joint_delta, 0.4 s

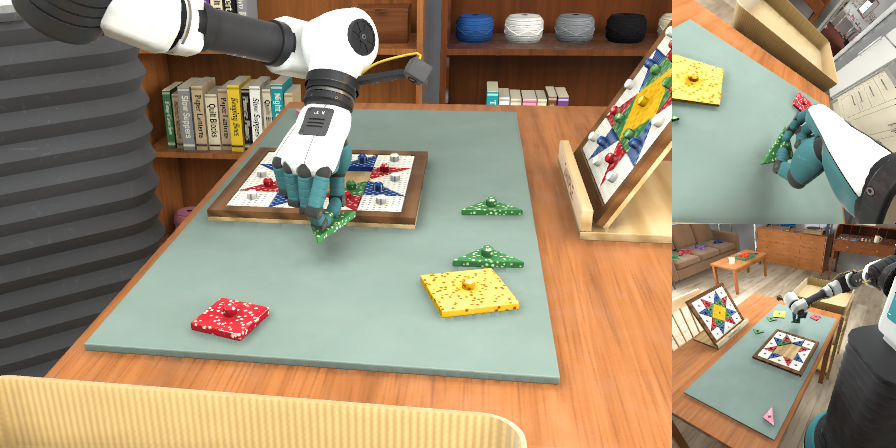R joints -23 61 103 40 -106 154, 206 -576 54, 0 0 -100, -79 -62 0, 3, tips 18 33 106, 19 57 108, 7 44 64, -10 42 57, -22 42 52. Torso joints 361. Base. Camera -206 -1314 414, 46 80 -39, 86 -51 -3

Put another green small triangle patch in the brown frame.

R549293596172451200497t500502498i501495497m500500500r500499501l500500500 B500500500
